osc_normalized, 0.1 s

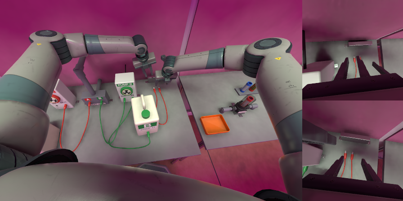R 706 37 111, 35 15 -93, 32 -95 -3, 70. L 724 133 170, 28 -12 -95, 35 -91 21, 31. Base. Camera 129 14 731, 56 10 -82, 17 -99 0

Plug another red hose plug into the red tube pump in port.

[0.021, 0.016, -0.060, -0.012, -0.004, 0.000, -0.10, 0.016, -0.012, -0.026, -0.016, 0.004, -0.004, 0.51, 0.000, 0.000, 0.000]
